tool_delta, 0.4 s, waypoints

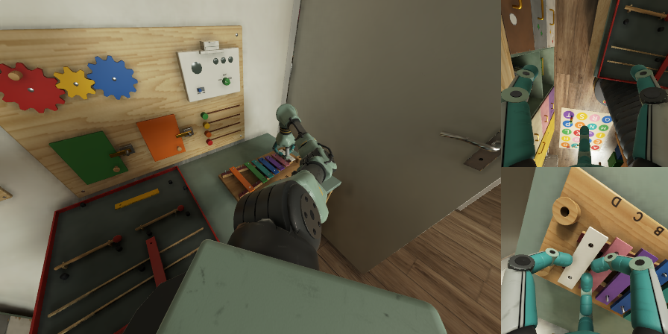R 180 538 694, 11 99 6, -82 12 -57, 25, tips 0 -28 134, 15 11 130, -12 11 129. L -566 301 -52, 0 100 0, 27 0 96, 142, tips 0 82 147, 71 -41 147, -71 -41 147. Base. Head -75 41. Camera 591, 0 66 75, 100 0 0

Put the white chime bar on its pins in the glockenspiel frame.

R500502509500500500485t500509495i498496498m501494498 L500500500 B500500500 E501500
